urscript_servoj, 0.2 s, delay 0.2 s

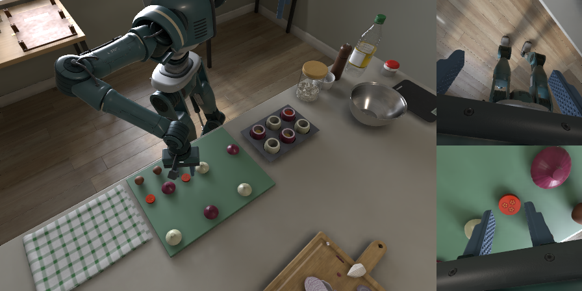R joints 49 108 -73 114 -87 64 -110, 268 -511 962, 0 2 -100, -89 -46 -1, 39. L joints 126 43 -96 108 120 -99 66, 380 163 1230, 0 0 -100, 0 -100 0, 110. Torso joints 468. Base. Camera 556 -894 1748, -23 54 -81, 92 39 0
servoj([0.8502, 1.8821, -1.2747, 1.9871, -1.5206, 1.1213, -1.9280]) # right
rq_move(164) # right
servoj([2.1920, 0.7515, -1.6794, 1.8928, 2.1021, -1.7285, 1.1589]) # left
rq_move(0) # left
set_torso([0.468])
set_base([0.000, 0.000, 0.0000])

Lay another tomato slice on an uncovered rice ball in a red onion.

servoj([0.8280, 1.8552, -1.3038, 1.9683, -1.5464, 1.0761, -1.9188]) # right
